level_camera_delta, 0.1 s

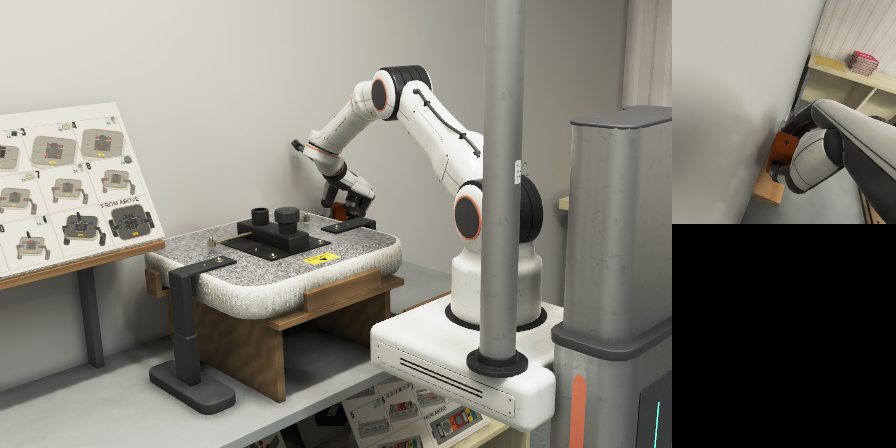R -14 566 2048, -24 93 28, 75 -1 66, 35, tips 21 37 176, 33 94 178, 9 94 178, -14 61 79, -31 59 72. Base. Camera 748, -1 27 96, 100 3 0

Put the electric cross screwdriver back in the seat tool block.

R501499499500500500485t503530491i498485496m499486495r499500500l501500500 B500500500
